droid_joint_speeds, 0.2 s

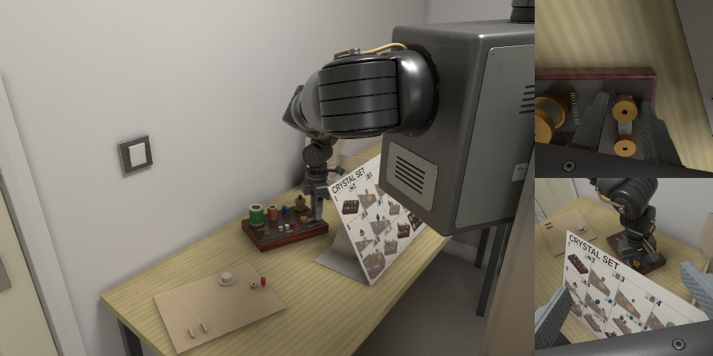R joints 53 52 -38 123 -64 5 -111, 493 -161 401, 25 80 -54, 97 -21 14, 110. L joints 74 -7 -123 36 -58 14 -133, 610 81 66, 1 0 -100, -100 8 -1, 32. Torso joints 891. Base. Camera -420 532 709, 87 -25 -42, -29 -96 -3

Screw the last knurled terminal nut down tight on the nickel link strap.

[0.00, 0.01, 0.01, 0.02, 0.00, 0.00, 0.01, 0.00, -0.14, 0.03, 0.62, -0.23, -0.33, -0.45, 1.55, 0.71, 0.000, 0.000, 0.000, 0.00]
